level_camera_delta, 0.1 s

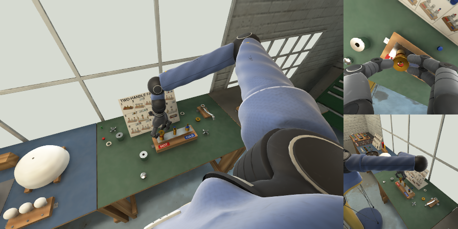R -72 715 531, 0 100 0, 62 1 78, 30, tips 0 -28 159, 15 24 160, -15 26 160. Base. Camera 842, 0 71 70, 100 0 0

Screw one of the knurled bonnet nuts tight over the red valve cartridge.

R499516500500500500485t500509496i500494498m500491497 B500500500
